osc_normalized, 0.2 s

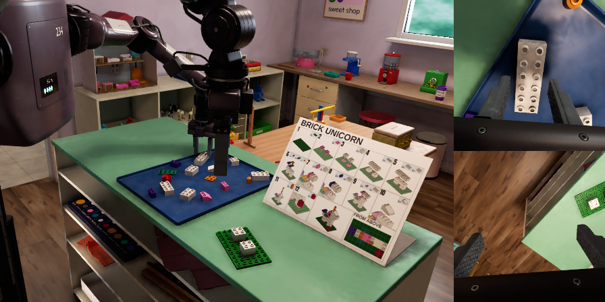R 488 -153 378, 0 0 -100, 0 100 0, 110. L 384 645 42, 0 0 -100, 97 -26 0, 44. Base. Camera 509 -782 644, -2 92 -38, 100 4 5

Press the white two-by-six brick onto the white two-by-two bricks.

[0.000, 0.000, 0.000, 0.000, 0.000, 0.000, -1.00, -0.011, 0.009, -0.081, 0.000, 0.000, 0.000, 0.19, 0.000, 0.000, 0.000]
